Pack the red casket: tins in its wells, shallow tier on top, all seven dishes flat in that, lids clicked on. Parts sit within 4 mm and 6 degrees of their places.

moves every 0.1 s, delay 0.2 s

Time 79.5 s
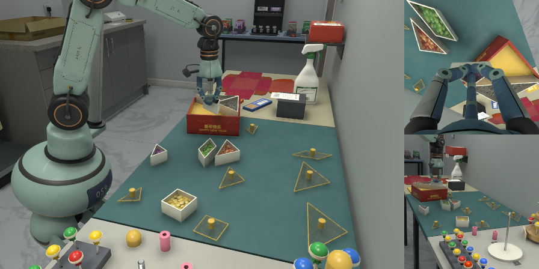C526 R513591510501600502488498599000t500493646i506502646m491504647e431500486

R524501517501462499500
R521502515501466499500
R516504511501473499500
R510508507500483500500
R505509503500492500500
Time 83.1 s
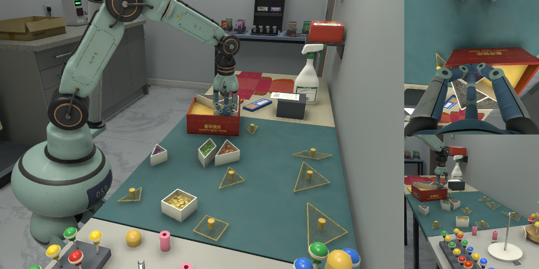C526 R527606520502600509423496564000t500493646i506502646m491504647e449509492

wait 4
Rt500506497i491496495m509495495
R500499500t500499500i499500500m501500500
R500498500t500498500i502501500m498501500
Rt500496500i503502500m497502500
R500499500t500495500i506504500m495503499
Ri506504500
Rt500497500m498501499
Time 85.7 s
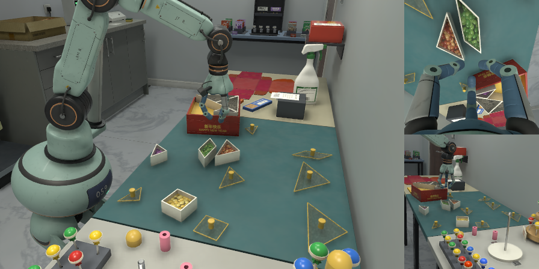C526 R517598486500600506462495592031t500476647i520512647m479512646e436502481

R482501434496528502500
R482502434496527502500
R482505434496527502500
R482514435496527502500
R483524437497526501500
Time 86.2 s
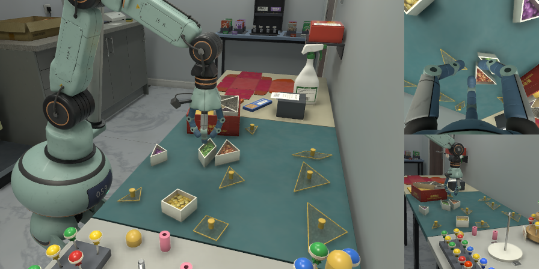C526 R506598450499600501513499599031t500476647i520512647m479512646e431501476

R485531445497523500500
R488532456497518500500
R492524472497512501500
R497514486498506501500
R499506495
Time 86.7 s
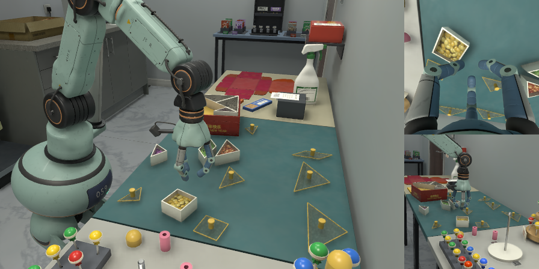C526 R496610420497600498555503584031t500476647i520512647m479512646e437505466

hold
hold
hold
R500503501499500499500t500505500i496498500m504498500
R500506501
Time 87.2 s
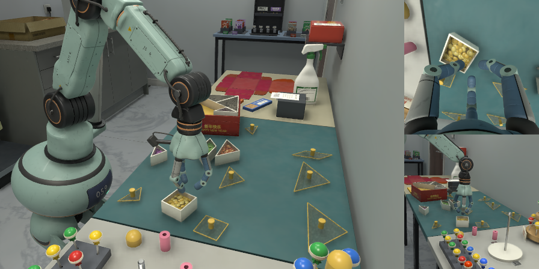C526 R495614416496600497559505581031t500476647i520512647m479512646e438506464

R499509500t500505500i496498500m504498500
R500512500t500505500i496497500m504498500
R500511500500501500500t500505500i496497500m504497500
R500508500t500505500i496497500m504497500
R500504500t500505500i495498500m504497500
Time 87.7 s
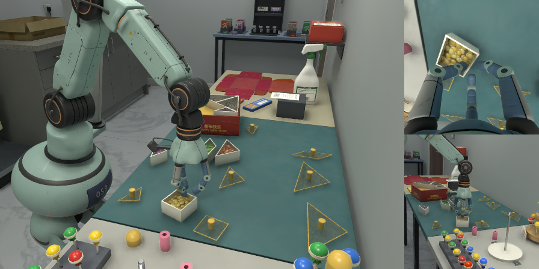C526 R495619416497600496559505581019t500483647i515509647m484509647e439507463

R500502500t500505500i495498500m505498500
R500502500t500505500i495498500m505498500
Rt500501500i495497500m505497500
Rt500499500i500499500m505497500
Rm505496499
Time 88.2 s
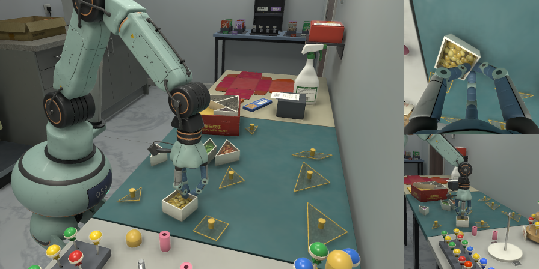C526 R495621416497600496560505580006t500490647i509506647m491506647e440508463

Rt500505498i495496497m504497497
Rt500511495i488493493m509494493
Rt500515492i483490489m514491489
R500497501m515490489
R500491502500499500500t500514493
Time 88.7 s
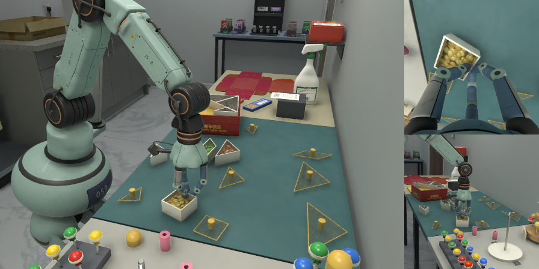C526 R495621416497600496560505580001t500490647i506504646m494504646e441508462

R501479508500497500500i485490490
R502467518500495500500
R504459535500490500500
R505457549500485500500
R506459559501482500500
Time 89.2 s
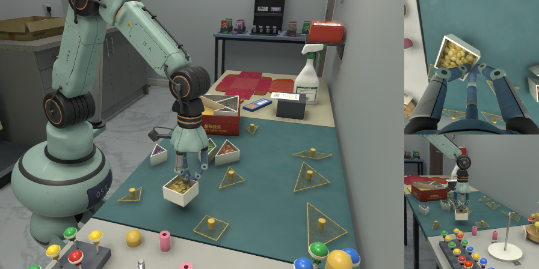C526 R496610422497600496555505584000t500491647i506504646m494504646e436505467

R507464563501481500500
R508476565501481500500
R508488566501480501500
R508495566501480501500
R508499566501480500500
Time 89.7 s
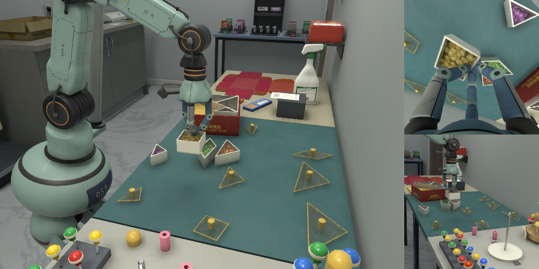C526 R500592455499600495524505597000t500491647i506504646m494504646e423498479

R507500566501480500500
R507501566501480500500
R508501567501480500500
R508501566501481500500
R508500566501481500500
